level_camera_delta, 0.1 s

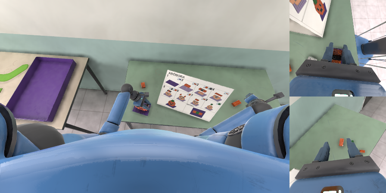R 655 642 274, 59 63 51, 65 0 -76, 56. L 24 802 286, 60 78 -20, -32 0 -95, 30. Base. Camera 891, 0 91 41, 100 0 0

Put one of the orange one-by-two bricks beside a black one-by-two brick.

R527541475500509500500 L500500500500500500470 B500500500
